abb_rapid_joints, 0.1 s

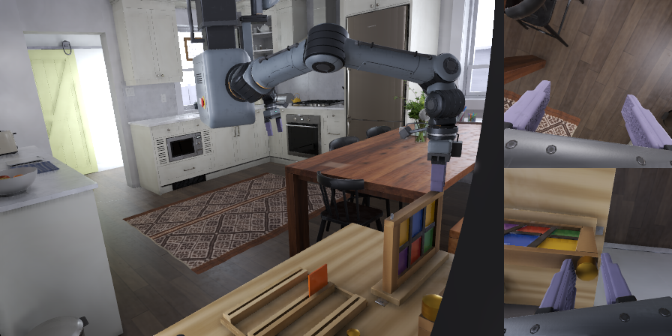R joints -43 109 20 73 -71 20 136, 405 -666 213, 0 0 -100, 76 65 0, 35. L joints -15 105 6 131 -65 5 -97, 347 388 219, 10 -9 -99, -79 -61 -2, 94. Torso joints 599. Base. Camera -281 -1336 520, 26 93 -26, 95 -29 -8
T_ROB_R: MoveAbsJ [-42.6,109.1,20.2,73.0,-71.0,20.5,136.3], vmax, fine, tool0;
T_ROB_R: g_MoveTo 34.6;
T_ROB_L: MoveAbsJ [-15.2,105.1,6.1,130.8,-65.4,4.8,-97.3], vmax, fine, tool0;
T_ROB_L: g_MoveTo 94.0;
Set_torso [599.0];
Set_base [0.0,0.0,0.0];

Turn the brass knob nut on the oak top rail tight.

T_ROB_R: MoveAbsJ [-42.1,109.5,19.1,73.2,-70.4,20.9,130.7], vmax, fine, tool0;
T_ROB_R: g_MoveTo 39.6;
Set_base [-0.1,-0.2,0.0];
